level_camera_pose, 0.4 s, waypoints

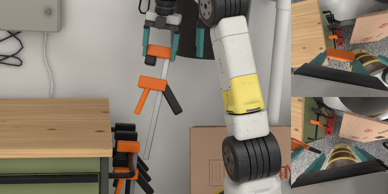R 240 290 1631, 0 100 0, 85 0 52, 110. L 53 300 1605, -8 99 13, 96 11 -26, 86. Camera 1566, 1 27 96, 100 -3 0
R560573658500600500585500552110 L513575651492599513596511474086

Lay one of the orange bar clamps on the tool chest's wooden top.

L503563657476597506586524455076
